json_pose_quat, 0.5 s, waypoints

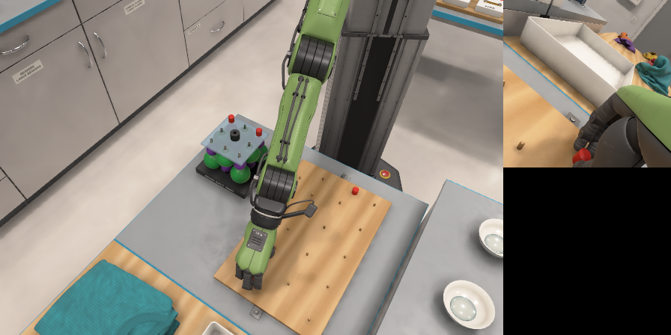R 689 -340 17, 13 -4 -99, 93 -33 14, 10, tips 15 31 124, 24 57 126, 7 57 126, -10 40 66. Base. Camera 1029 -322 843, -62 -5 -79, -8 100 0
{"arm": {"position": [0.689, -0.340, 0.017], "rotation": [0.056, 0.815, 0.575, 0.042], "gripper": 0.010, "thumb": [0.015, 0.031, 0.124], "index": [0.024, 0.057, 0.126], "middle": [0.007, 0.057, 0.126], "ring": [-0.010, 0.040, 0.066]}, "base": [0.000, 0.000, 0.000]}

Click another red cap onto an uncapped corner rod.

{"arm": {"position": [0.687, -0.341, 0.026], "rotation": [0.056, 0.816, 0.574, 0.041], "gripper": 0.006, "thumb": [0.015, 0.035, 0.123], "index": [0.024, 0.056, 0.125], "middle": [0.007, 0.056, 0.125], "ring": [-0.010, 0.040, 0.063]}}
